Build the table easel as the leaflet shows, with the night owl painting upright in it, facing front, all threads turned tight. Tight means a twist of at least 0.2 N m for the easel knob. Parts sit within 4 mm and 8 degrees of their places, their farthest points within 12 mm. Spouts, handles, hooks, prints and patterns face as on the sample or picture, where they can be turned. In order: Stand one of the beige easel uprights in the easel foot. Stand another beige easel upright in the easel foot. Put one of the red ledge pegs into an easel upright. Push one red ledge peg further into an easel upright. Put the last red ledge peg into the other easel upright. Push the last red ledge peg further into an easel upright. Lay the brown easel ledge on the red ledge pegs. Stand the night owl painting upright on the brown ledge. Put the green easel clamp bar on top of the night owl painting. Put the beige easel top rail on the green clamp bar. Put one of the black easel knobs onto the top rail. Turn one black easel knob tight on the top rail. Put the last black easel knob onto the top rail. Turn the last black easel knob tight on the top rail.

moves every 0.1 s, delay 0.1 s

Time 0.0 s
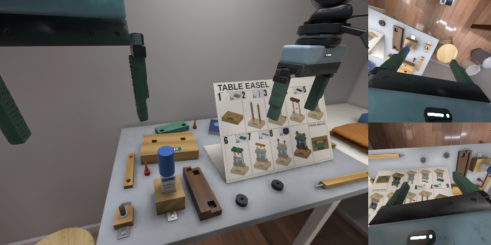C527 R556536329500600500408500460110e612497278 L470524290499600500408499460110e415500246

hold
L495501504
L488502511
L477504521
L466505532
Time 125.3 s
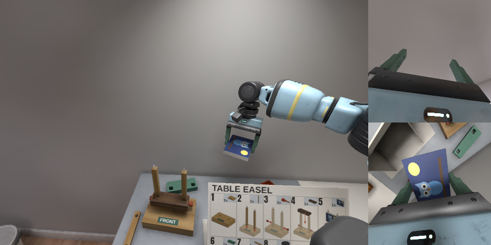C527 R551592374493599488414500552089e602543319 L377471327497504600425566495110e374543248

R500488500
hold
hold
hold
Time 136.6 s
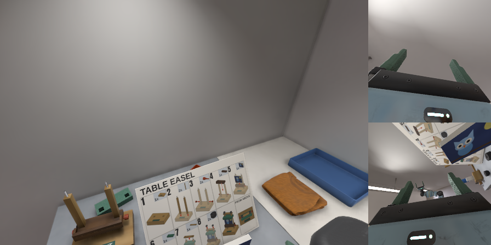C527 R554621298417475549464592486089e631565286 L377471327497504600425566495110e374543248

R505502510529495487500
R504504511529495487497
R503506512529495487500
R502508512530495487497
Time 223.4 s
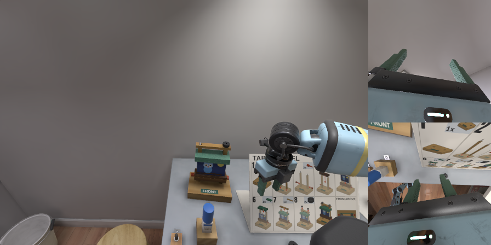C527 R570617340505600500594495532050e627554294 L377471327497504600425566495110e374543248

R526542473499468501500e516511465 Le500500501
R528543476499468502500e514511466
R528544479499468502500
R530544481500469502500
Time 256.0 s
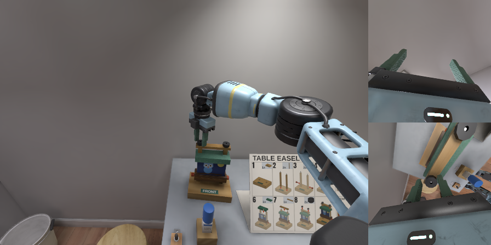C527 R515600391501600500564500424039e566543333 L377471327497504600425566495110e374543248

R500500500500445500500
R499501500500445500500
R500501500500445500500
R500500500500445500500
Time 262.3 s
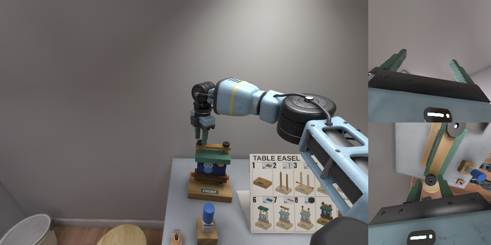C527 R515597391500600501545501411040e566541332 L377471327497504600425566495110e374543248

R506460484
R509462480
R509471483
R506481488
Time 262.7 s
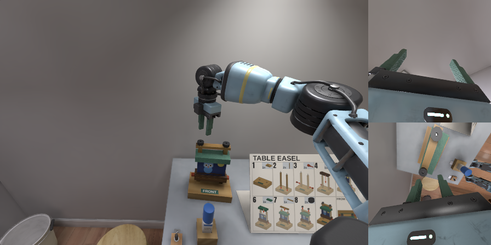C527 R518580384500600501545501411040e572534330 L377471327497504600425566495110e374543248

R502492494
hold
R500501500
hold
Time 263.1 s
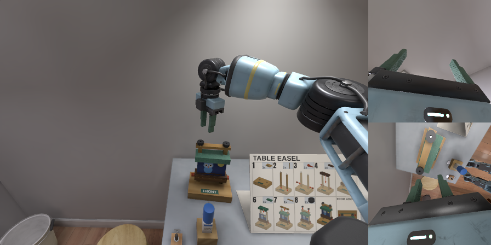C527 R519577382500600501545501411040e575532329 L377471327497504600425566495110e374543248

hold
hold
hold
hold
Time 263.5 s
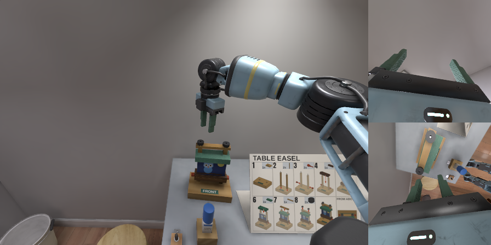C527 R519577382500600501545500411040e575532329 L377471327497504600425566495110e374543248

hold
hold
hold
hold
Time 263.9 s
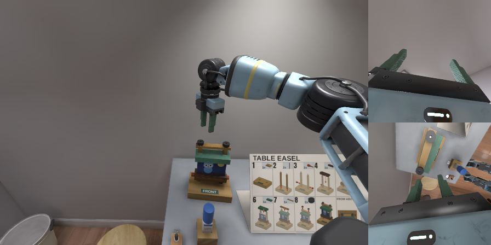C527 R519577382500600501545500411040e575532329 L377471327497504600425566495110e374543248

done
